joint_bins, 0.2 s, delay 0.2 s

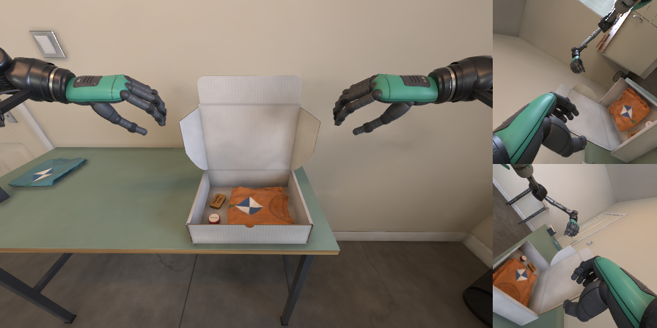R joints 107 71 -76 91 144 -62 -76, 560 -228 295, 41 42 -81, 1 89 46, 40, tips 15 20 124, 21 74 125, 4 75 125, -12 75 121, -28 77 109. L joints 80 62 -41 90 128 -70 -67, 562 215 294, 39 -43 -81, 1 89 -46, 40, tips 15 -19 125, 21 -74 126, 4 -74 126, -13 -75 121, -27 -77 109. Torso joints 178. Base. Head 0 22. Camera 187 0 441, 83 0 -56, 0 -100 0

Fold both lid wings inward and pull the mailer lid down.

128 117 131 114 125 111 108 106 128 128 128 128 128 128 128 128 128 128 128 128 128 128 128 135 117 127 114 124 110 107 106 128 128 128 128 128 128 128 128 128 128 128 128 128 128 128 128 128 128 128 128 128
